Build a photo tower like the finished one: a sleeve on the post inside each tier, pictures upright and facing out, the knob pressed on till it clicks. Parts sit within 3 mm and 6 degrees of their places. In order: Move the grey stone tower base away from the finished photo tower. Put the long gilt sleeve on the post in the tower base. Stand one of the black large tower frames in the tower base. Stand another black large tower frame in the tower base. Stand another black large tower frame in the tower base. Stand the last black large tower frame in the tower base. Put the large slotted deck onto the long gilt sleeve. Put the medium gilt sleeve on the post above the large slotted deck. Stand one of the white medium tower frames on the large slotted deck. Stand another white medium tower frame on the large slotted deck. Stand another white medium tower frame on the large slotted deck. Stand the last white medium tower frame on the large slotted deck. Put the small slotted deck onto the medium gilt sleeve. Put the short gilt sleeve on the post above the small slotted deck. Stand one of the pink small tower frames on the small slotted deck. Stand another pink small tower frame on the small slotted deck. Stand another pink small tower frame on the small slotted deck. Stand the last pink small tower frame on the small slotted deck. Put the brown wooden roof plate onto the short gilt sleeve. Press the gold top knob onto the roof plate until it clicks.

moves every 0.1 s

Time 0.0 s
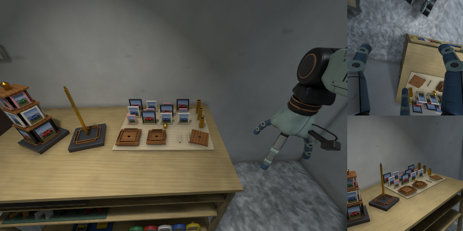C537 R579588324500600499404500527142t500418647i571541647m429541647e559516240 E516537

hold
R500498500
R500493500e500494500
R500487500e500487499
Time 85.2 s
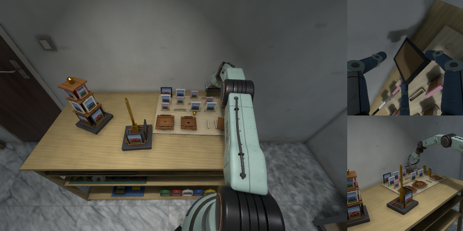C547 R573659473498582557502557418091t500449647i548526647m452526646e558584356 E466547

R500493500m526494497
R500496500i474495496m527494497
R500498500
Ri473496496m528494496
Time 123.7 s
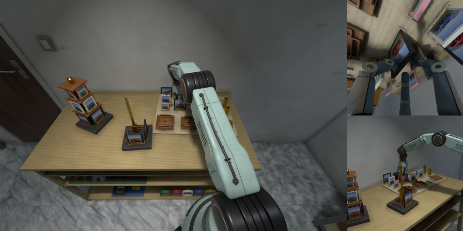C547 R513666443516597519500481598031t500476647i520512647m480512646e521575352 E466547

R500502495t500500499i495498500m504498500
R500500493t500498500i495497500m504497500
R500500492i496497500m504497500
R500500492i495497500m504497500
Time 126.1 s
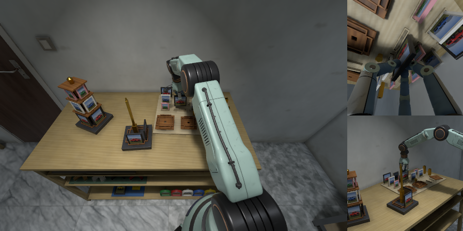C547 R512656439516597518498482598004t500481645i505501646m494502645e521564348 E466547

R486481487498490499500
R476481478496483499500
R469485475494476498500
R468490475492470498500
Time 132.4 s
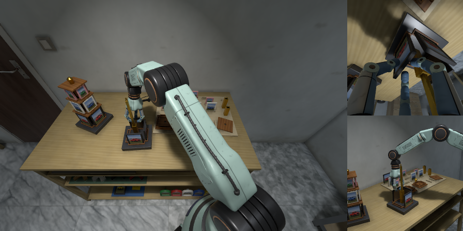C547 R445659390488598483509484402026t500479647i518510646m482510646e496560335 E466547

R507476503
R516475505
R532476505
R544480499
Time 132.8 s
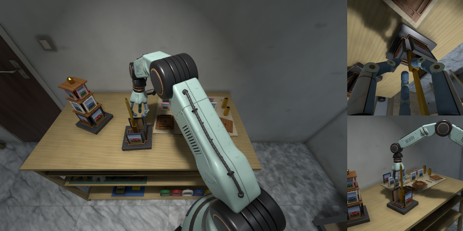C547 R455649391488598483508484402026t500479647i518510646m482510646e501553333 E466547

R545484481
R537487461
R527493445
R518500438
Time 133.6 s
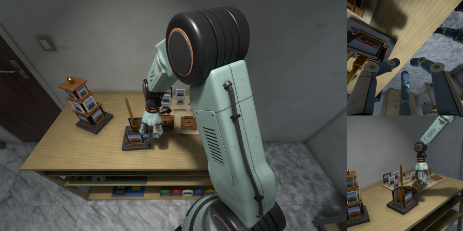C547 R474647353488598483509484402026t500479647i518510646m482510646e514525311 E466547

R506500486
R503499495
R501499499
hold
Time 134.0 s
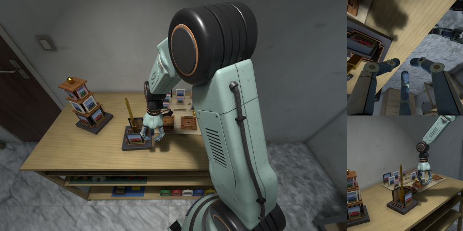C547 R476647350488598483509484402026t500479647i518510646m482510646e515523309 E466547

hold
B501501500
B504506500
B508514499
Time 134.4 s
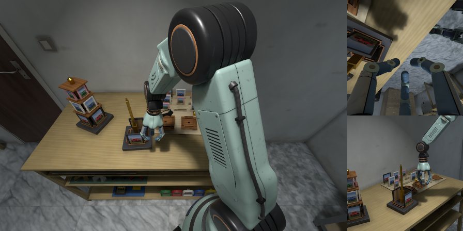C547 R475647350488598483509484402026t500479647i518510646m482510646e514523309 E466547

B513521499
B517527499
B519530498
B521532498
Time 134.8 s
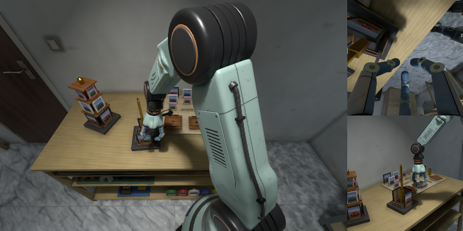C547 R475647350488598483509484402026t500479647i518510646m482510646e517523309 E466547

B520532498
B519530499
B516526499
B513521499
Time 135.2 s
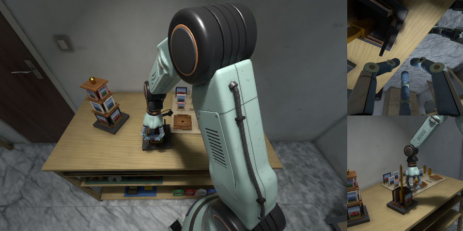C547 R476647350488598483509484402026t500479647i518510646m482510646e517523309 E466547

B509514499
B505507500
hold
hold
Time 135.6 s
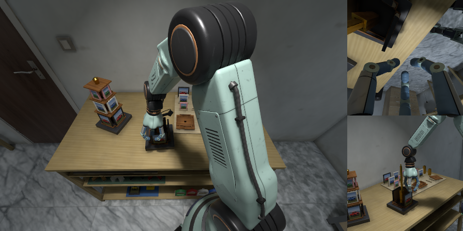C547 R476647350488598483509484402026t500479647i518510646m482510646e515523309 E466547

hold
hold
hold
hold
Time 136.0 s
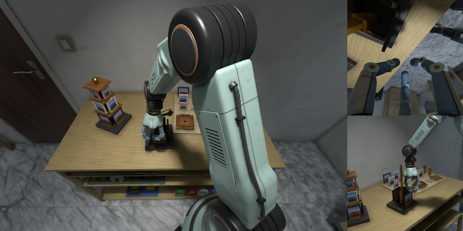C547 R476647350488598483509484402026t500479647i518510646m482510646e515523309 E466547

hold
R502492501500501500500
R505483503500502500500
R517480509501505499500
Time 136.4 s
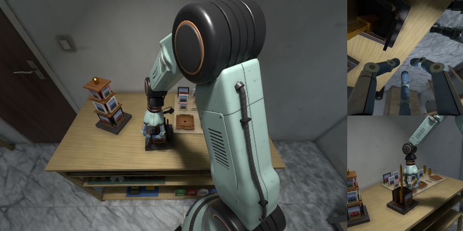C547 R477642351488598483506484401026t500479647i518510646m482510646e516522307 E466547

R530482519501510498500
R541489531501516497500
R544497541502521496500
R539502545503527495500
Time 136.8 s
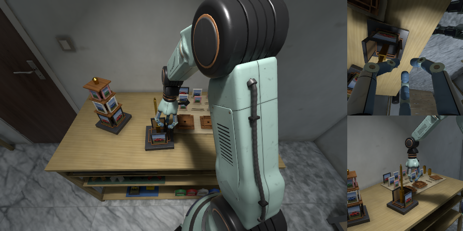C547 R495638366488599489479487403026t500479647i518510646m482510646e523520308 E466547

R534504547504533495500
R524504544504534496500
R517503541505535497500
R513502538505535498500
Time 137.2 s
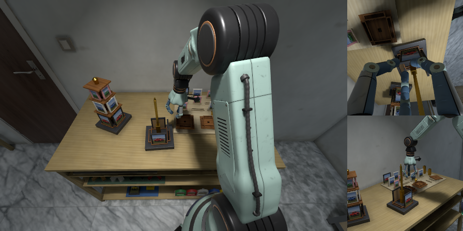C547 R505640385491600500433494426026t500479647i518510646m482510646e526524316 E466547

R510501535505535499500
R508501534506536501500
R507502532506535502500
R506502532506535503500
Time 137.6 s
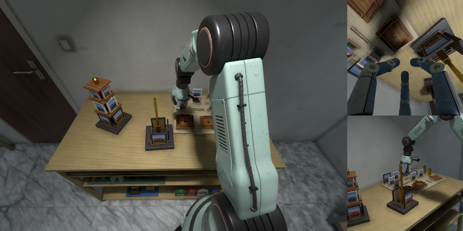C547 R508641400493599513404497471026t500479647i518510646m482510646e527528322 E466547

R505501532506535504500
R505501531506536505500
R504502531506535506500t500496500i503502501m496503501
R504502532507535507500i503502501
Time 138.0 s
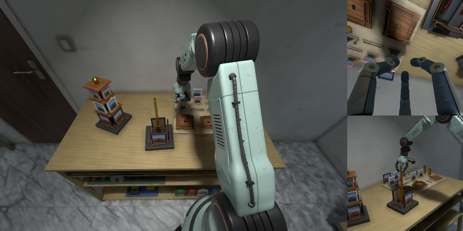C547 R510641415495597524403489523029t500477647i520511647m481511646e527532327 E466547

R504502533507535508500i503502500
R504502533507534509500
R504503535507534510500
R505504538507534511500
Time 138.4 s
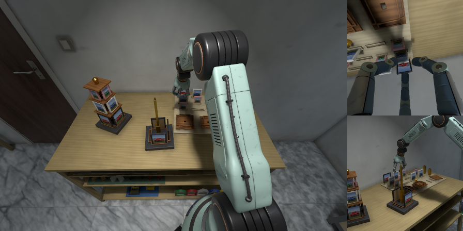C547 R512642430498593536430473566034t500475647i522512647m478513647e526539333 E466547

R505505541508532512500
R506506546508531513500
R507508552508531514500
R509512557507527513500
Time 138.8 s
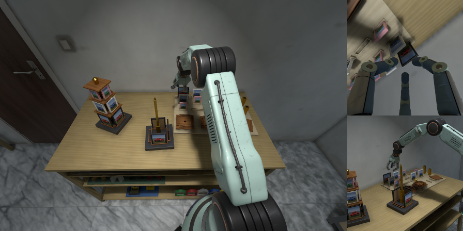C547 R515645452500589546473456586034t500475647i522512647m478513647e527552343 E466547

R510515558506523511500
R510519553505517509500
R508522543505511506500
R505523527504507503500
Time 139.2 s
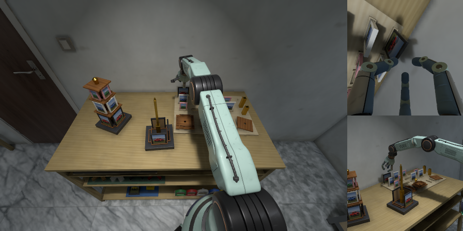C547 R518652471501586551498449586034t500475647i522512647m478513647e529580355 E466547

R503522513502504502500
R501514505
R500507502
hold
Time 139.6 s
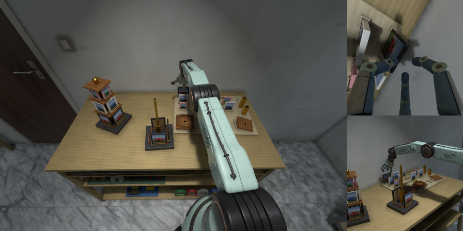C547 R519659475501585552502448585034t500475647i522512647m478513647e529591357 E466547

hold
hold
R500504500
R499509500
R499513501
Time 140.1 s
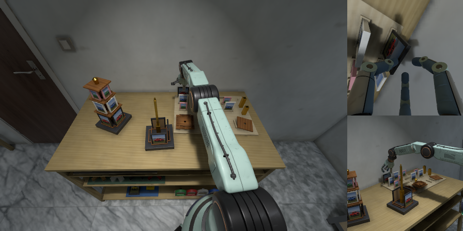C547 R519661475501585552501448585034t500475647i522512647m478513647e529593357 E466547

R500515501
R500514500
R500510500
R500505500
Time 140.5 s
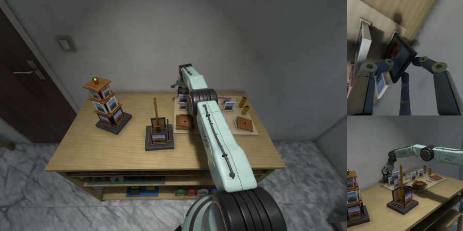C547 R519666475501585552501448585034t500475647i522512647m478513647e529597357 E466547

R500502500
hold
Rt500506500i496498500m505497500
hold
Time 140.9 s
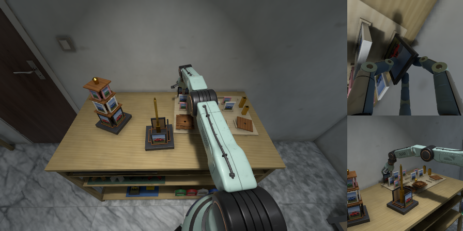C547 R519667475501585552501448585034t500475647i522512647m478513647e529598357 E466547

Rt500506500i496498500m505497500
Rt500506500i496498500m505497500
Rt500506500i496497500m505497500
Rt500500499i496497500m506497499
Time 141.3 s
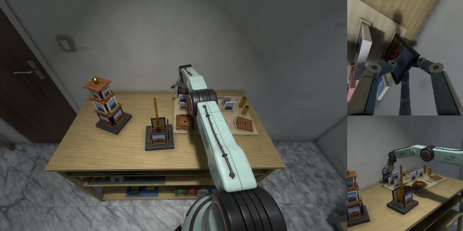C547 R519667475501585552501448585022t500482648i517510647m484510648e529598357 E466547

Ri495497500m506496499
Ri495496500m506495499
Ri495497499m505496499
Ri495497499m505496499
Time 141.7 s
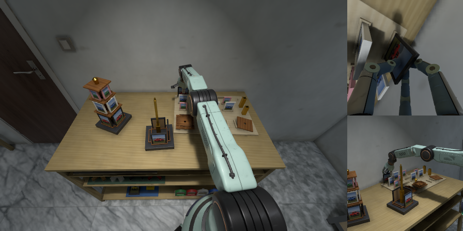C547 R519667475501585552501448585016t500479647i512507647m490507647e529598357 E466547

Rt500501500i494497499m505496499
Ri495497500m505496500
Rt500501500i495497500m505496500
Ri495496500m504497499
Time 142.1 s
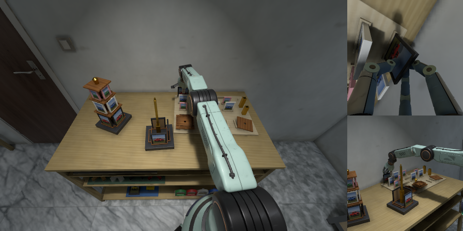C547 R519667475501585552501448585010t500478647i508505648m493505648e529597358 E466547

Rt500506498i494496496m507495495
Rt500508497i493495495m509494494
Rm508495494
hold
hold
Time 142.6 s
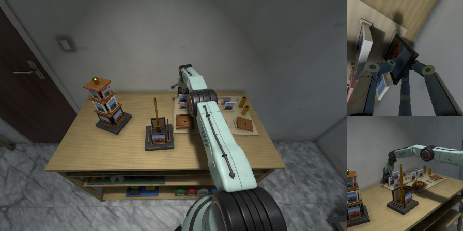C547 R519667475501586552501448586008t500479647i506504647m494504647e529598357 E466547

hold
Ri494496496
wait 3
R500500498499500500500
R500499496498500500500
R500499494497500500500
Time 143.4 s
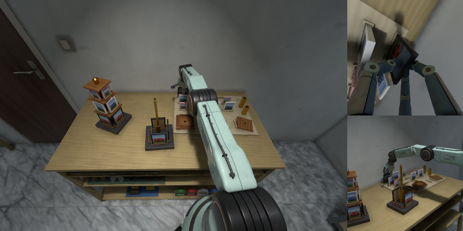C547 R519667474501586550501450586007t500480647i506504646m494504647e529597357 E466547

R500499493496500500500
R500500493496500500500
R500500494496500500500
Rt500507497i492496495m509495495
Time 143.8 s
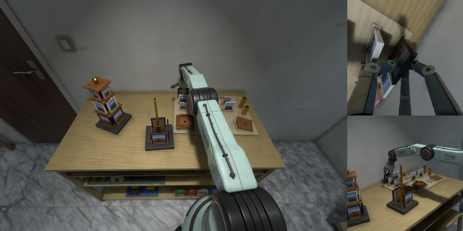C547 R519667471501589545502455589006t500481647i506503646m494503646e529596357 E466547

R500500499t500508497i491495495m510495495
Rt500509496i490495494m511494493
Ri489494494m512494493
Rt500510496i488494493m513493492
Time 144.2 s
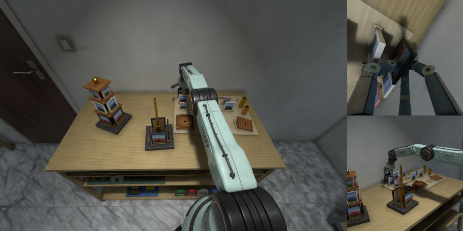C547 R519667471501589545502455589005t500481646i506503646m495503646e529596357 E466547

R500500498t500511495i487493492m514492491
R500499496499500500500t500512495i486493491m515492490
R500497496t500513494i485492490m516491489
R500496496499500500500i484492489m517491488
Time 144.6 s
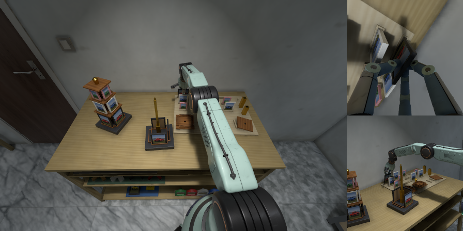C547 R519666469501590544501456590004t500482646i506502646m495502646e529593357 E466547

R500494497498500500500t500514493i483491488m518490487
R500491498t500515493i482491488m519490487
R500489498t500516492i481490487m520489486
R500486498t500517492i480490486m521489485
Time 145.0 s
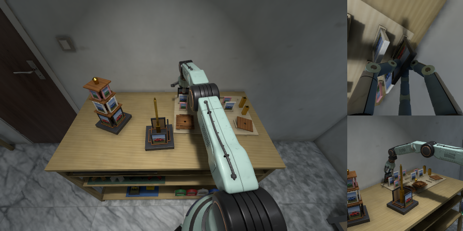C547 R519662468501591543501457590004t500482646i506502646m495502646e529589357 E466547

R500489498t500517491i479489485m521488484
R500492499t500518491i478489484m522488483
R500496500t500519490i478488483m523488482
Rt500520489i477488482m524487481
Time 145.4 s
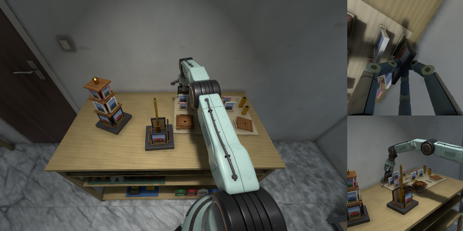C547 R519659468501591542501458591003t500482646i506502645m495502646e529586356 E466547

Ri476488481m525487480
Rt500521488i475487480m526486479
R500499500t500522488i474487479m526486478
R500491499i474486478m527485477
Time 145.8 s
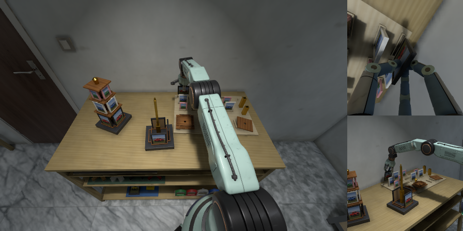C547 R519659468501591542501458591003t500482646i506502645m496502646e529586356 E466547

R498481498
R494469493499501501500
R488463485498504502500
R476467471498508503500t500522487
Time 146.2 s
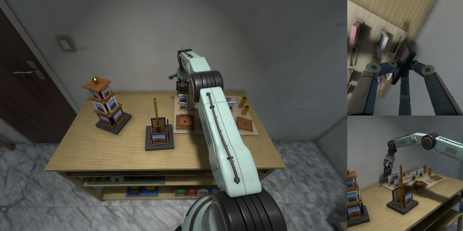C547 R515645463501591541506459591003t500482646i506502645m496502646e528575353 E466547

R465476459497511503500
R457490452495515504500
R454501451493521506500
R452508452492527507500t500522488
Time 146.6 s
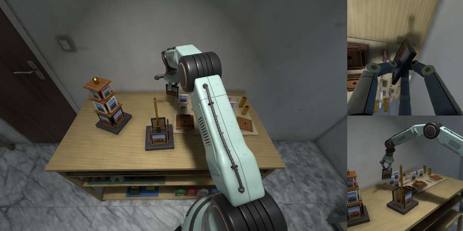C547 R496642442504594534533467588003t500483646i506502645m496502646e519555343 E466547

R453510455492530507500
R452511458492533506500
R451511459492535506500
R452512459492536504500
